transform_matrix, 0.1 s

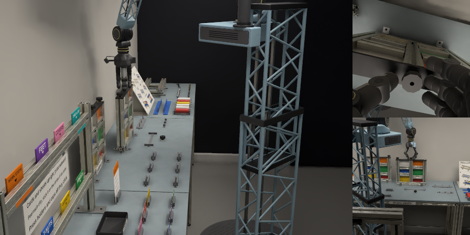R 650 307 1106, 0 0 -100, 81 -58 0, 38, tips 0 -31 176, 30 29 178, 0 30 178, -30 29 178. Base. Camera -1246 1717 1621, 70 -66 -28, -69 -73 1
matrix: 0.585 0.811 -0.001 0.650 0.811 -0.585 -0.003 0.307 -0.003 0.001 -1.000 1.106; gripper: 0.038; thumb: 0.000 -0.031 0.176; index: 0.030 0.029 0.178; middle: 0.000 0.030 0.178; ring: -0.030 0.029 0.178
base: 0.000 0.000 0.000

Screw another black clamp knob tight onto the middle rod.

matrix: 0.187 0.982 -0.008 0.651 0.982 -0.187 0.001 0.306 0.000 -0.008 -1.000 1.107; thumb: 0.000 -0.032 0.176; ring: -0.030 0.029 0.177
